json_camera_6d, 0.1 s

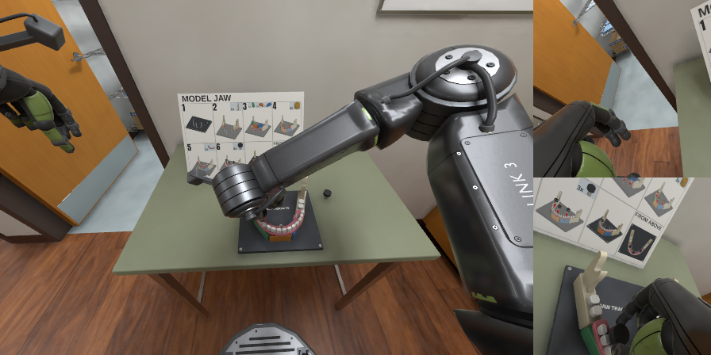R -14 88 483, 0 72 70, 39 -64 66, 8, tips 9 31 123, 17 64 124, 7 45 63, -10 41 57, -21 41 52. L -387 -76 362, -1 71 71, 54 60 -59, 40, tips 15 -19 125, 24 -74 126, 6 -74 125, -10 -40 66, -22 -39 59. Base. Head -3 44. Camera 1354, 0 -72 -70
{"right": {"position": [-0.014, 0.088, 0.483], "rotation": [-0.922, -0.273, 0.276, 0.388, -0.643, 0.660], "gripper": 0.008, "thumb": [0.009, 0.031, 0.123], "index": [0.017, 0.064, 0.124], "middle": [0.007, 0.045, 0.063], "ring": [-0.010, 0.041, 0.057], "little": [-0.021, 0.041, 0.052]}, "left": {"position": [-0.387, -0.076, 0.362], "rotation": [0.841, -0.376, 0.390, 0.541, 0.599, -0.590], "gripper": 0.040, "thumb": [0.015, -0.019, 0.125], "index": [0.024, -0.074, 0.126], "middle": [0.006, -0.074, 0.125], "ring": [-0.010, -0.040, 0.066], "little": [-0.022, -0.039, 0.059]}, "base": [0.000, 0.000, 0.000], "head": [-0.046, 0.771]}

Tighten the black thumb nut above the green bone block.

{"right": {"position": [-0.012, 0.087, 0.484], "rotation": [-0.739, -0.471, 0.482, 0.674, -0.514, 0.531], "gripper": 0.000, "thumb": [0.022, 0.072, 0.101], "index": [0.023, 0.024, 0.102], "middle": [0.007, 0.045, 0.063], "ring": [-0.011, 0.042, 0.056], "little": [-0.021, 0.042, 0.051]}, "left": {"position": [-0.386, -0.077, 0.362], "rotation": [0.841, -0.375, 0.390, 0.541, 0.600, -0.589], "gripper": 0.040, "thumb": [0.015, -0.019, 0.125], "index": [0.024, -0.075, 0.126], "middle": [0.006, -0.075, 0.126], "ring": [-0.010, -0.041, 0.066], "little": [-0.022, -0.040, 0.059]}, "base": [0.000, 0.000, 0.000], "head": [-0.045, 0.771]}
